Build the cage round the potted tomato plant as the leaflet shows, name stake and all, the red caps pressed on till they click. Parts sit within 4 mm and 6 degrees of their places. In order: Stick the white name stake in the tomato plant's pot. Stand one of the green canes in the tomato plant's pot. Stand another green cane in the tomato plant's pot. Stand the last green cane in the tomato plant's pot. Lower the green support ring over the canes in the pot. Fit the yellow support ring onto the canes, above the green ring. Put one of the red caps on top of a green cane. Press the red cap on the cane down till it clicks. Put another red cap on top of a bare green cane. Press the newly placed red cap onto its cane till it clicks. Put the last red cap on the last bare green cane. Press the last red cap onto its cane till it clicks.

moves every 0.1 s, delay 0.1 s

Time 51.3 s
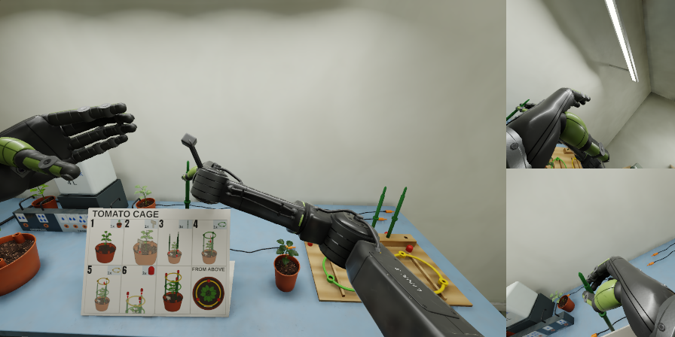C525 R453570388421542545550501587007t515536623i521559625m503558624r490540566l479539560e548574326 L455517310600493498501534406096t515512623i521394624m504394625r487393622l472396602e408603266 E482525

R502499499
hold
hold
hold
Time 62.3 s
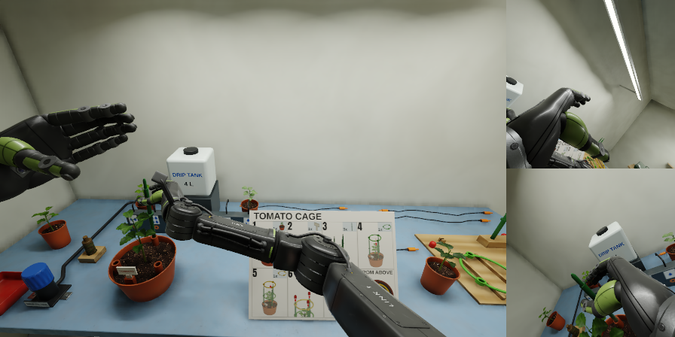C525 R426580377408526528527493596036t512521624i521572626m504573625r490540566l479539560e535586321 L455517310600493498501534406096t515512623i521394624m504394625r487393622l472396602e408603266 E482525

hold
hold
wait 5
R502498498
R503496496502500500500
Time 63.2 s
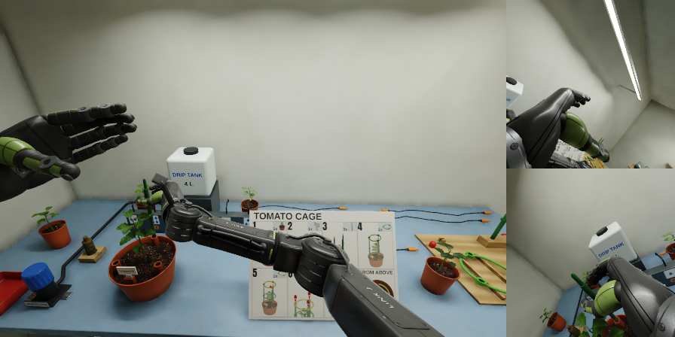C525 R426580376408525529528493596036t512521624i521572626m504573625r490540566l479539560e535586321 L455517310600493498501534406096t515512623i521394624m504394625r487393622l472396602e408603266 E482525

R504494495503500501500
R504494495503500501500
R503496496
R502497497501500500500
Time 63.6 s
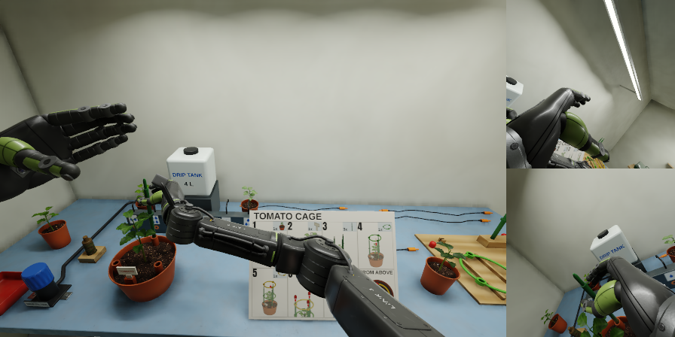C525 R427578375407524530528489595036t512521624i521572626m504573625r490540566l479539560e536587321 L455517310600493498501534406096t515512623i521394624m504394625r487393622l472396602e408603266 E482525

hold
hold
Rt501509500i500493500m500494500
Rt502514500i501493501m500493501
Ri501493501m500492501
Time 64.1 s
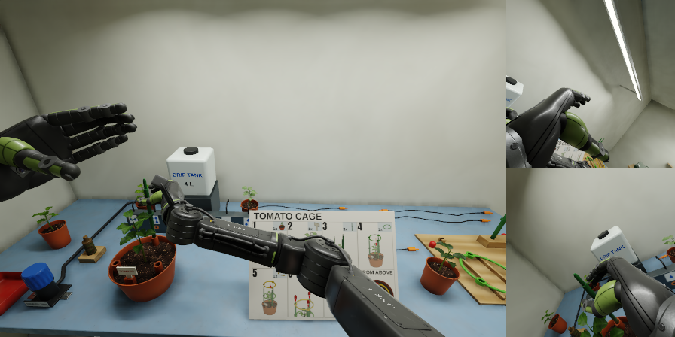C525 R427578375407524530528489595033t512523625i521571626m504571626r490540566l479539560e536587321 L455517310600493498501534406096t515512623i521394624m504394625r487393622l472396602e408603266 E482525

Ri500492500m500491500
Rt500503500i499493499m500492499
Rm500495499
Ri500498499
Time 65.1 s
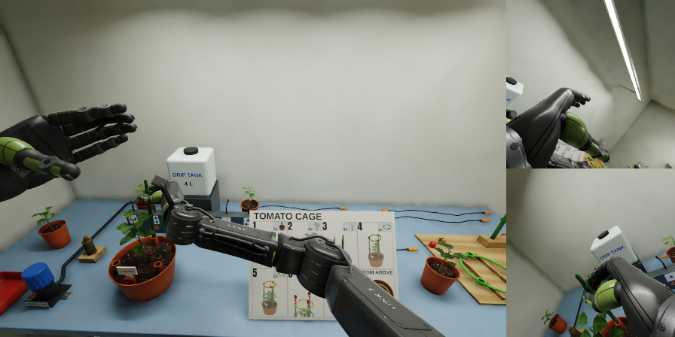C525 R427578375407524530528489595008t515535624i521558625m504558625r490540566l479539560e536587321 L455517310600493498501534406096t515512623i521394624m504394625r487393622l472396602e408603266 E482525

R498498501499500499500
R496497504497500497500e494489502
R493496507495500495500e489482503
R491495509494500494500e486480502
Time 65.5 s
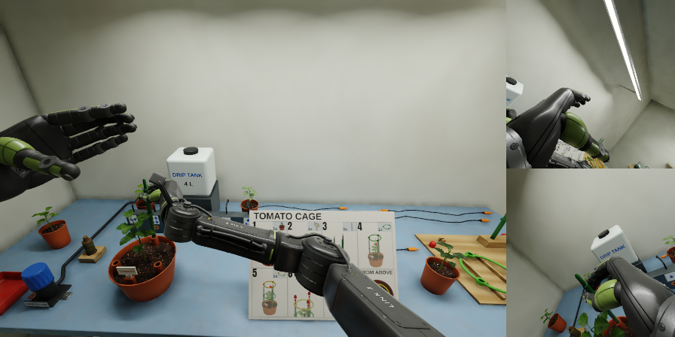C525 R425578375408526529527490596008t515535624i521558625m505558625r490540566l479539560e535585322 L455517310600493498501534406096t515512623i521394624m504394625r487393622l472396602e408603266 E482525

R490496509494500494500e483480501
R490497510494500494500
R491497510494500494500
R492498509494500494500
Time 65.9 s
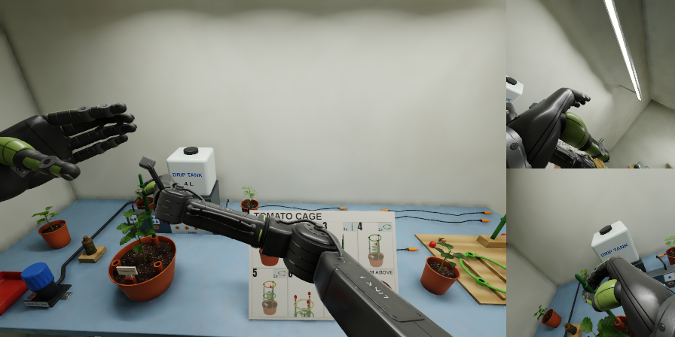C525 R421577380411537526527496596008t515535624i521558625m505558625r490540566l479539560e528576322 L455517310600493498501534406096t515512623i521394624m504394625r487393622l472396602e408603266 E482525

R495502506496500496500
R497506503498500498500
R500509501499501499500
R501509499
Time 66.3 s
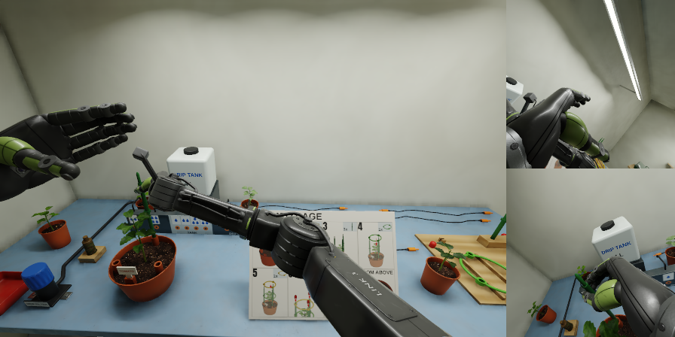C525 R418579383413544524527501596008t515535624i521558625m505558625r490540566l479539560e523573321 L455517310600493498501534406096t515512623i521394624m504394625r487393622l472396602e408603266 E482525

R502508499
R502506499
hold
hold
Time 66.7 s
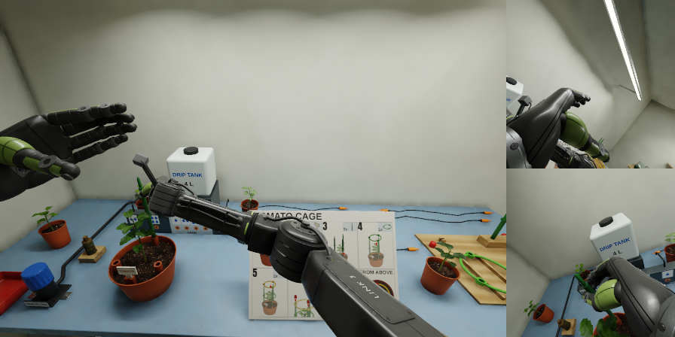C525 R418583383414545524527501596008t515535624i521558625m505558625r490540566l479539560e523575320 L455517310600493498501534406096t515512623i521394624m504394625r487393622l472396602e408603266 E482525

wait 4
R503498499
hold
hold
hold
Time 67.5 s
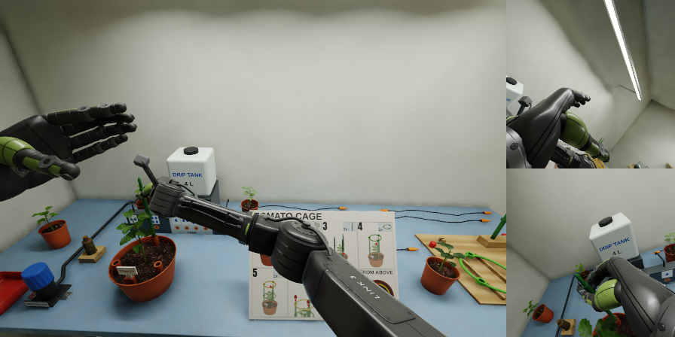C525 R418583383414544524528501596008t515535624i521558625m505558625r490540566l479539560e523575320 L455517310600493498501534406096t515512623i521394624m504394625r487393622l472396602e408603266 E482525

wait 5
Rt499494500i500506500m500505500
Rt498484499i500507500m501507499
Rt498483499i500507500m501507499
Rt498487499i500509500m500508499
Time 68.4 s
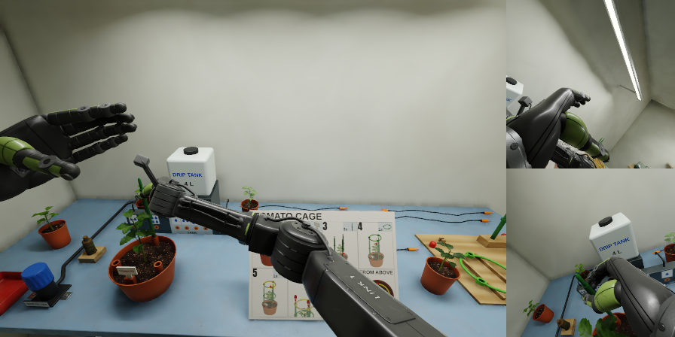C525 R418583383414544524528501596018t514529624i521563625m505562624r490540566l479539560e523575320 L455517310600493498501534406096t515512623i521394624m504394625r487393622l472396602e408603266 E482525

Rt499497500i500508500m499509501
Rt500502501
Rm499503502
hold
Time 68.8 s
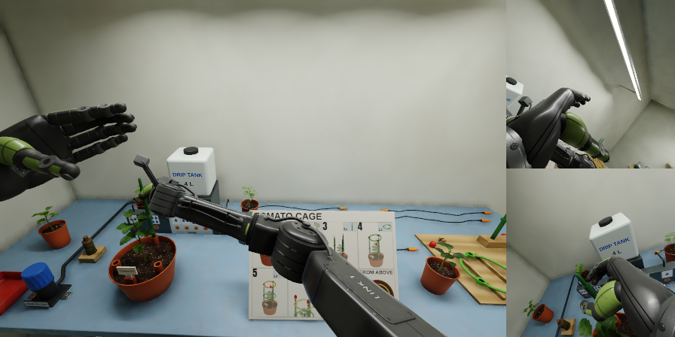C525 R418583383414544524528501596038t512519624i521572625m505572624r490540566l479539560e523575320 L455517310600493498501534406096t515512623i521394624m504394625r487393622l472396602e408603266 E482525

Rt500501500
hold
hold
hold
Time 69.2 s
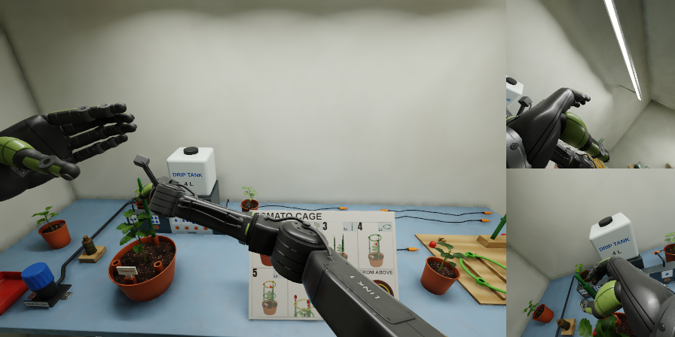C525 R418583383414544524528501596037t513521624i521573625m504573626r490540566l479539560e523575320 L455517310600493498501534406096t515512623i521394624m504394625r487393622l472396602e408603266 E482525

R504497499
R508495497
R517491495
R526488493e525499509
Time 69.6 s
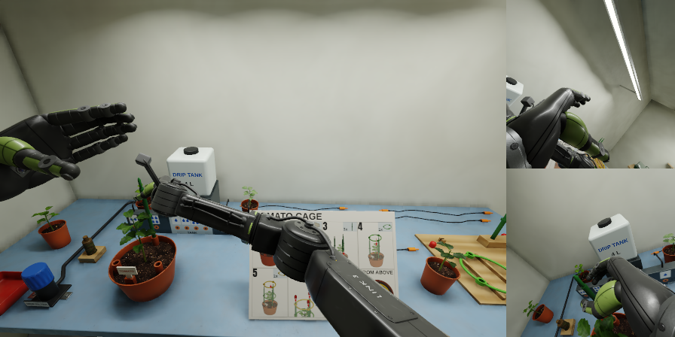C525 R420582383414544524528501596036t513521624i521573625m504573626r490540566l479539560e525575321 L455517310600493498501534406096t515512623i521394624m504394625r487393622l472396602e408603266 E482525

R536487494500503500500e531497510
R542487495500505500500
R547489496500508500500
R551492498500510500500
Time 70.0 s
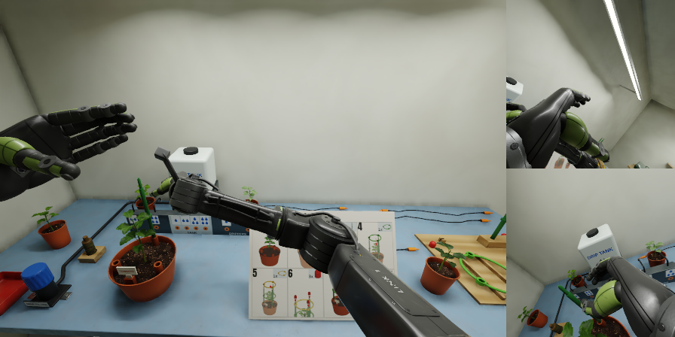C525 R435577381415544529533501594036t513521624i521573625m504573626r490540566l479539560e538575325 L455517310600493498501534406096t515512623i521394624m504394625r487393622l472396602e408603266 E482525

R553493500500510500500e536501503
R554495501500510500500e538500501
R554495502500511500500e536500499
R552496502500510500500e534502497
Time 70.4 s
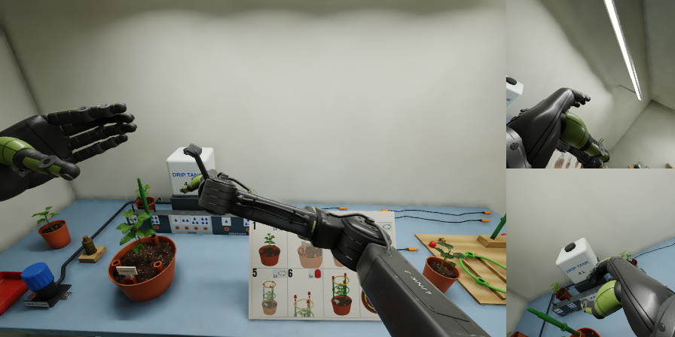C525 R458575382421544542547501588036t513521624i521573625m504573626r490540566l479539560e554576326 L455517310600493498501534406096t515512623i521394624m504394625r487393622l472396602e407603266 E482525

R549497502500510500500e532501496
R546498502500509500500
R543498502500508500500
R542498502500508500500
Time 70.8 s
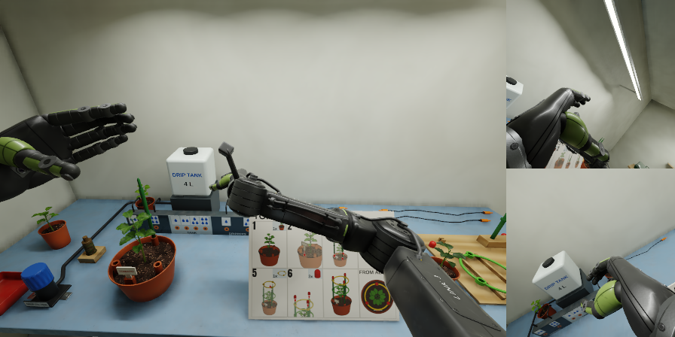C525 R479574383427544553559501581036t513521624i521573625m504573626r490540566l479539560e568576325 L455517310600493498501534406096t515512623i521394624m504394625r487393622l472396602e407603266 E482525

R542498502500508499500e525497493
R542499502500508499500e526496492
R543498503500509500500e527499490
R544499503500509500500e525499489
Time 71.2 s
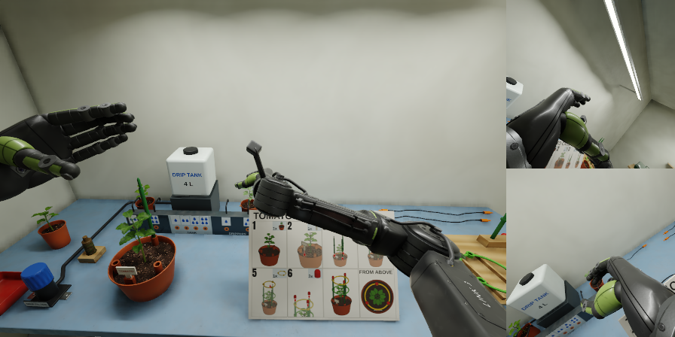C525 R497573385435544561568500573036t513521624i521573625m504573626r490540566l479539560e580576321 L455517310600493498501534406096t515512623i521394624m504394625r487393622l472396602e407603266 E482525

R547499503501510500500e528497487
R550500502500510500500e529497485
R552500502500510500500e528498483
R552500503500511500500e528496482
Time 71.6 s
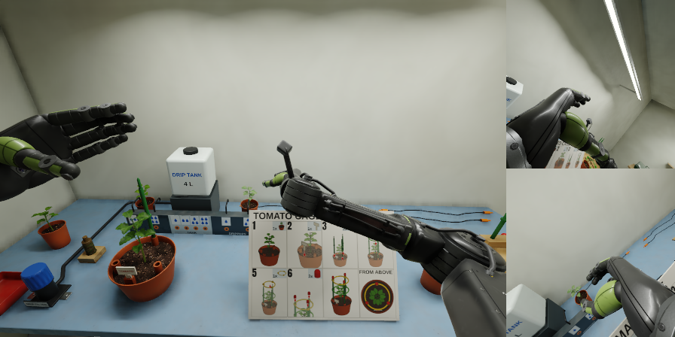C525 R519573387444544570578500562036t513521624i521573625m504573626r490540566l479539560e592575315 L455517310600493498501534406096t515512623i521394624m504394625r487393622l472396602e407603266 E482525

R551500503500511500500e526494482
R550501502500511500500e525495481
R549500502501511500500e521495482
R547499501501511500500
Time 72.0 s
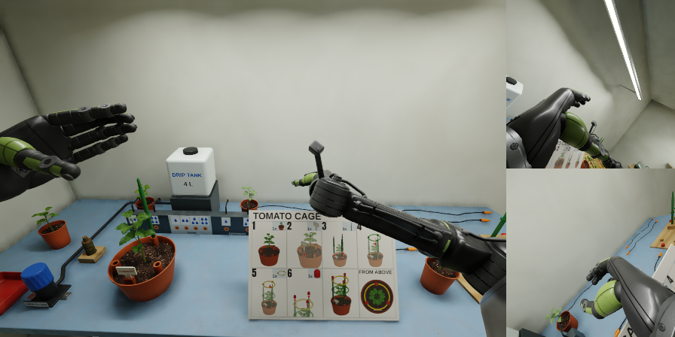C525 R541574389456544578587500549036t513521624i521573625m504573626r490540566l479539560e604573307 L455517310600493498501534406096t515512623i521394624m504394625r487393622l472396602e407604266 E482525

R542500500500510500500
R536499500500509500500
R525499500500506500500
R514499499500504499500
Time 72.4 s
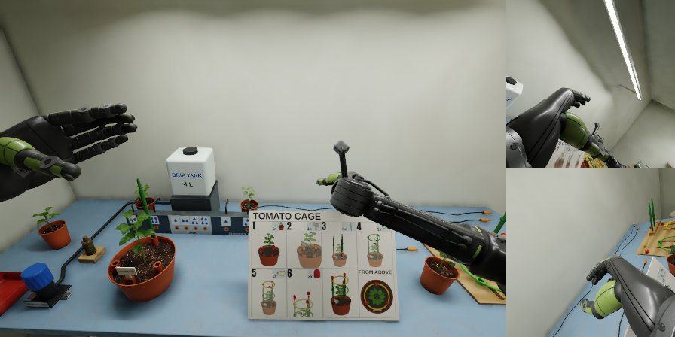C525 R559574390467543584593500536036t513521624i521573625m504573626r490540566l479539560e611571300 L455517310600493498501534406096t515512623i521394624m504394625r487393622l472396602e407604266 E482525

R505499499
hold
hold
hold
hold
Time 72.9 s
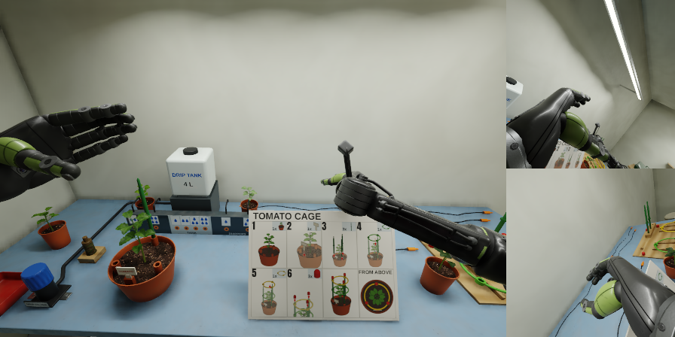C525 R562575390470544585594500534036t513521624i521573625m504573626r490540566l479539560e613571299 L455517310600493498501534406096t515512623i521394624m504394625r487393622l472396602e407604266 E482525

hold
R498498498
R497498498
hold
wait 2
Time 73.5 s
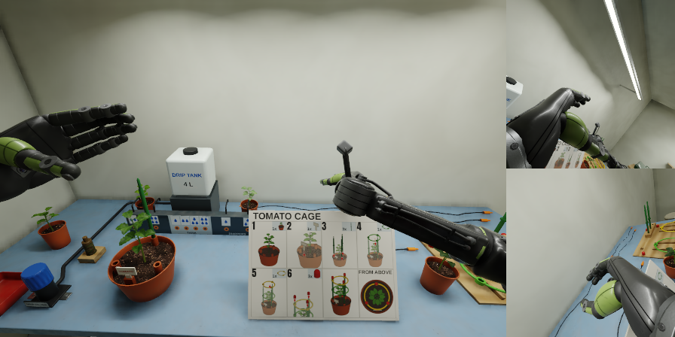C525 R561575390470544585594500534036t513521624i521573625m504573626r490540566l479539560e612571299 L455517310600493498501534406096t515512623i521394624m504394625r487393622l472396602e407604266 E482525

B499498500
B497493500
R500499498 B495485500
B492476500
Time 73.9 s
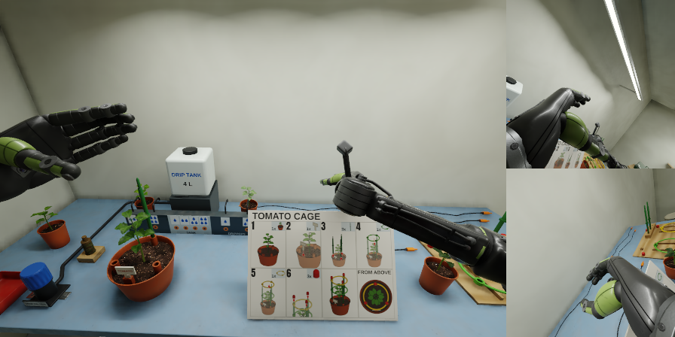C525 R561574390470544585594499534036t513521624i521573625m504573626r490540566l479539560e613571299 L455518310600492498501534406096t515512623i521394624m504394625r487393622l472396602e407603266 E482525

B488468500
R505500500500500501500 B485462500
B484456500
B482450501
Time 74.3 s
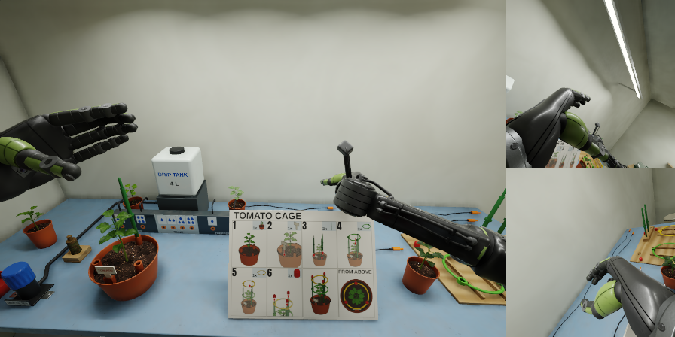C525 R562575390470544585594500534036t513521624i521573625m504573626r490540566l479539560e611571299 L455517310600493498501534406096t515512623i521394624m504394625r487393622l472396602e405603266 E482525

B480446501
B479443500
B479441500
B478440500
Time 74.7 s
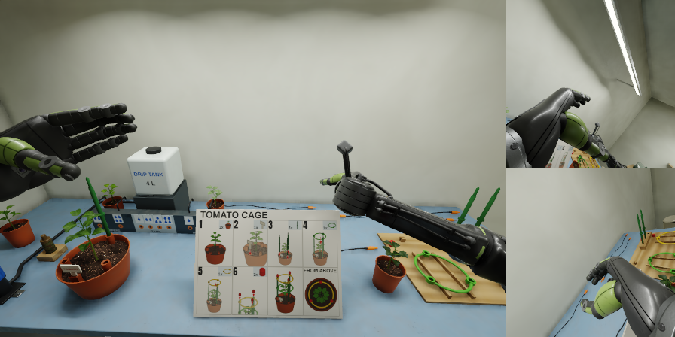C525 R561575390470544585594500534036t513521624i521573625m504573626r490540566l479539560e609571299 L455517310600493498501534406096t515512623i521394624m504394625r487393622l472396602e404604266 E482525

B478440500
B479441500
B480443501
B480447501
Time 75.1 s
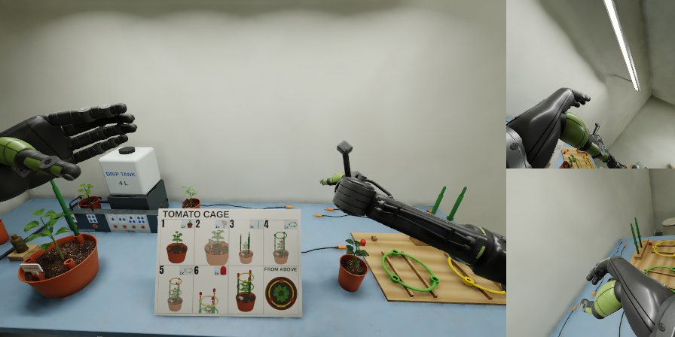C525 R561575390469543585594500534036t513521624i521573625m504573626r490540566l479539560e609571300 L455517310600493498501534406096t515512623i521394624m504394625r487393622l472396602e403604266 E482525

B482452500
B484457500
B486463500
B489470500
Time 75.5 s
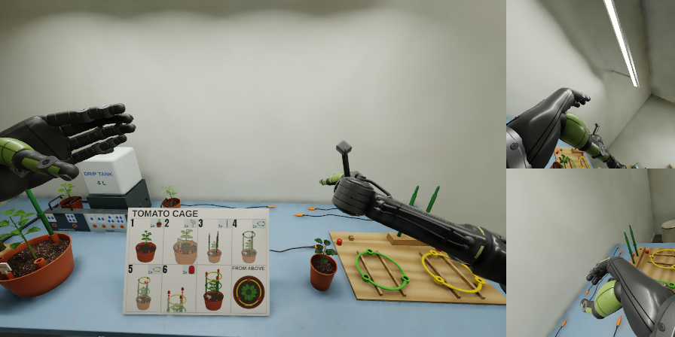C525 R560575390469543585594500534036t513521624i521573625m504573626r490540566l479539560e609571300 L454517310600493498501534406096t515512623i521394624m504394625r487393622l472396602e404604266 E482525

B492477500
B495485500
B497493500
hold
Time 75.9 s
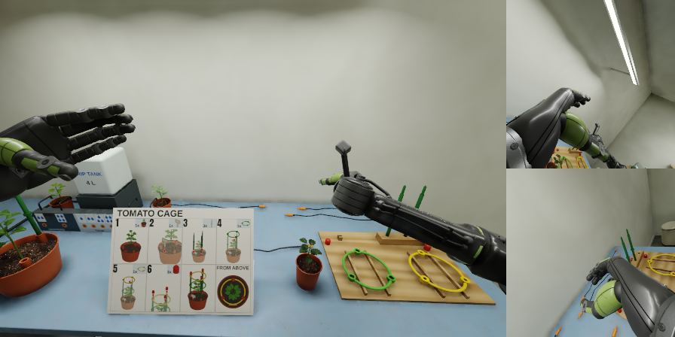C525 R560575390469543585594500534036t513521624i521573625m504573626r490540566l479539560e610571300 L454517310600493498501534406096t515512623i521394624m504394625r487393622l472396602e405604266 E482525

hold
hold
hold
hold
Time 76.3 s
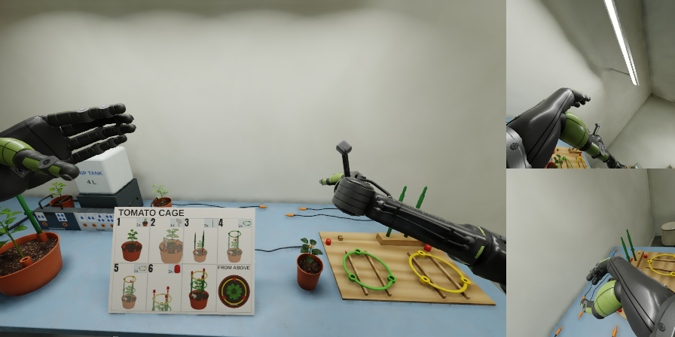C525 R561574390469544585594500534036t513521624i521573625m504573626r490540566l479539560e613571300 L455518310600493498501534406096t515512623i521394624m504394625r487393622l472396602e407604266 E482525

hold
hold
hold
R504500499500501500500t502502500i503498500m502498500
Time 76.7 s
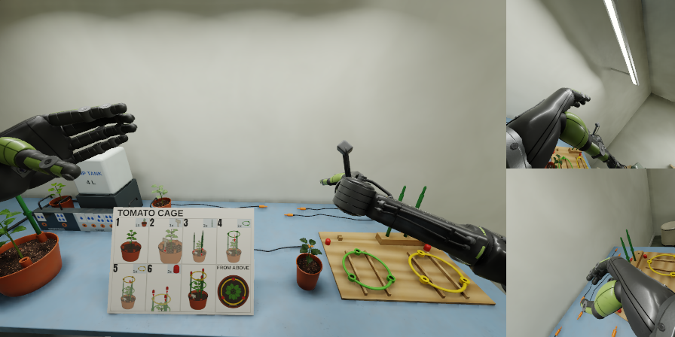C525 R561575390469544585594500534036t513521624i521573625m504573626r490540566l479539560e612571299 L455517310600493498501534406096t515512623i521394624m504394625r487393622l472396602e407604266 E482525

R512502499500502500500t503504500i502499500m502498499
R523505499500504500500t503515497i501494499m501493498r500500498l500500498
R533508499500506500500t501504500i500498500m501497500r499500500l500500499
R539509499501507500500t501511498i500493499m500494499r500501498l500500498
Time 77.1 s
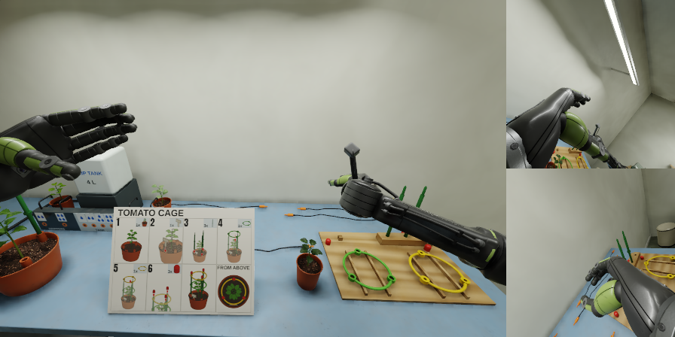C525 R568577391473544586595500530023t515530623i523569625m506568624r490540565l479539559e615570297 L455517310600493498501534406096t515512623i521394624m504394625r487393622l472396602e407604266 E482525

R543510499501508500500t499493502i501502501m500503501r500500501l500500501
R545511500500508500500
R546511500500509500500r500500502
R547510499500510500500i500501500
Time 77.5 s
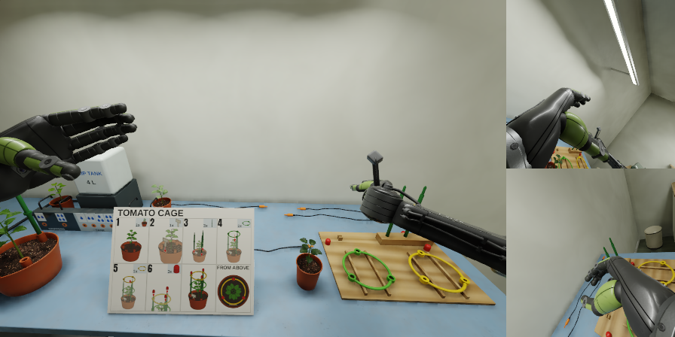C525 R588582391483543589598500519029t515526624i524570626m506569625r490540565l478539559e620568289 L455517310600493498501534406096t515512623i521394624m504394625r487393622l472396602e407604266 E482525

R547509499500510500500
R546509499500510500500
R545509499500510500500
R542508500500510500500
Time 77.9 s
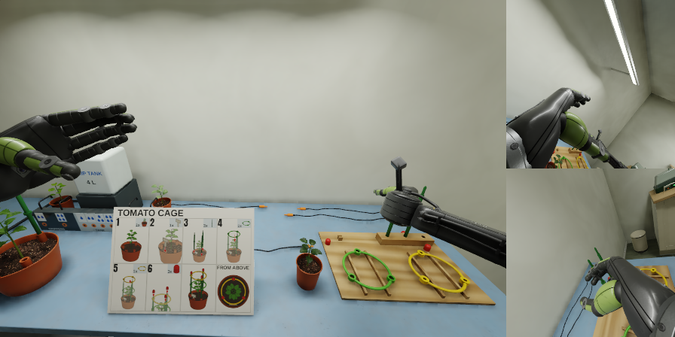C525 R609587392496543590600500504031t514524625i524570625m506570625r490540566l478539559e623565283 L455517310600493498501534406096t515512623i521394624m504394625r487393622l472396602e407604266 E482525

R541508501501510500500
R540509502501510499500
R539509503500510499500
R538509505500510500500
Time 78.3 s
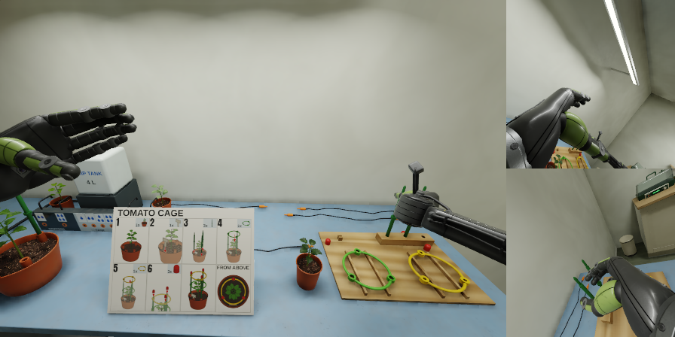C525 R628591393510542590599500489031t514524625i524570625m506570625r490540566l478539559e624565282 L455517310600493498501534406096t515512623i521394624m504394625r487393622l472396602e407604266 E482525

R537508506500509500500
R534508506500509500500
R530507506500508500500e493506512
R520505505500506500500
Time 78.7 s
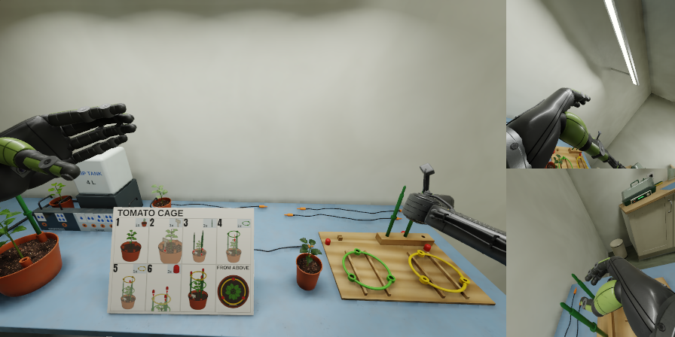C525 R644595396522543588597500476031t514524625i524570625m506570625r490540566l478539559e622568286 L455517310600493498501534406096t515512623i521394624m504394625r487393622l472396602e407604266 E482525

R511502502501504500500
R504501500
hold
hold
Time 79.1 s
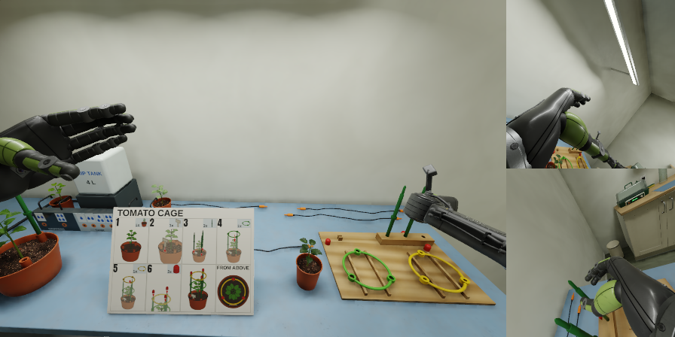C525 R649597398526542587596500472031t514524625i524570625m506570625r490540566l478539559e620569289 L455518310600493498501534406096t515512623i521394624m504394625r487393622l472396602e407604266 E482525

hold
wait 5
R500500502
R501503506
R503505511
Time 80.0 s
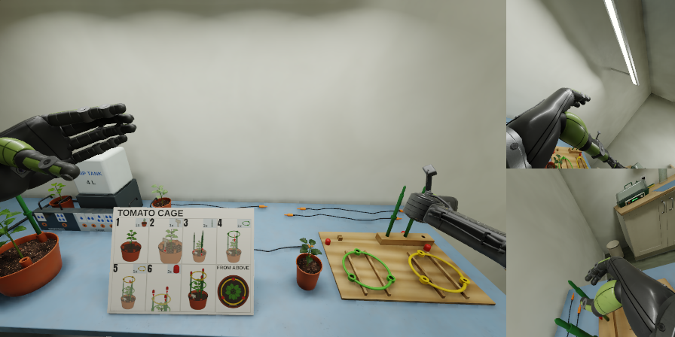C525 R649597398526542587596500472031t514524625i524570625m506570625r490540566l478539559e619570289 L455517310600493498501534406096t515512623i521394624m504394625r487393622l472396602e407604266 E482525

R504506513
R503506513
R502504510
R501501505
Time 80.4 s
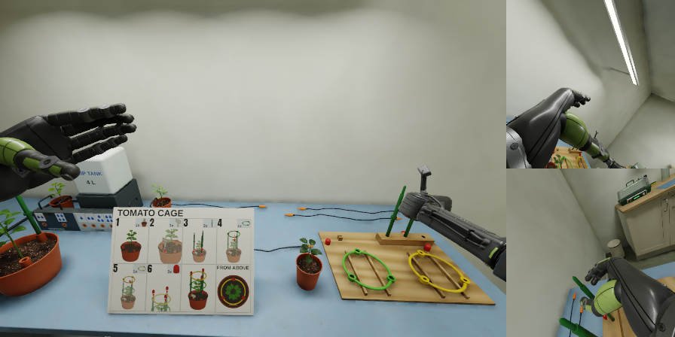C525 R651601404525542587596500472031t514524625i524570625m506570625r490540566l478539559e615573294 L455518310600493498501534406096t515512623i521394624m504394625r487393622l472396602e407604266 E482525

R501499501
hold
hold
R499498499
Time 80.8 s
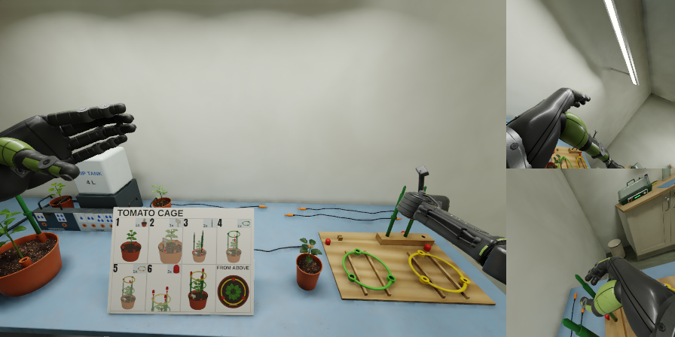C525 R651601406526542587596500472031t514524625i524570625m506570625r490540566l478539559e614574296 L455517310600493498501534406096t515512623i521394624m504394625r487393622l472396602e407604266 E482525

hold
Rt502509500i497493500m498493500
Rt502511500i498494501m498493501
Ri498494501m499492501
Ri499493500m500493500
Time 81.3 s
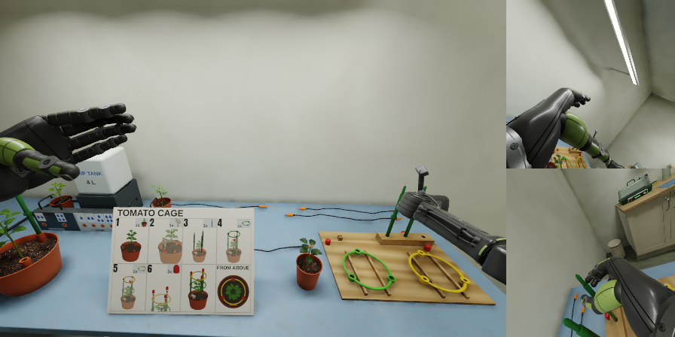C525 R651601406526542587596500472019t516530625i522565626m504565626r490540566l478539559e614574296 L455518310600493498501534406096t515512623i521394624m504394625r487393622l472396602e407604266 E482525

Rm500495499
Ri500496499
Rt500502499m500498499
Rt499503499m500497499
